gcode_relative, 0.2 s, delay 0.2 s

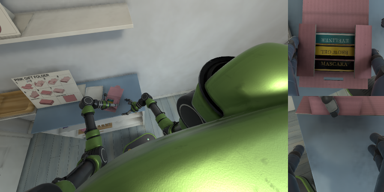R 464 -53 30, 58 62 -53, 76 -64 9, 118, tips 0 -68 145, 12 67 147, -12 66 147. L 545 40 73, 37 -33 -87, -72 -70 -4, 124, tips 0 69 146, 12 -71 147, -12 -73 147. Base. Camera 88 -32 893, 40 -23 -89, -51 -86 0

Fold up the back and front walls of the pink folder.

T1 G91 G1 X24.3 Y24.2 Z-1.4 A2.4 B3.1 C-0.4 S118.1
T2 G91 G1 X0.6 Y0.0 Z-3.5 A0.2 B-0.6 C0.0 S109.3
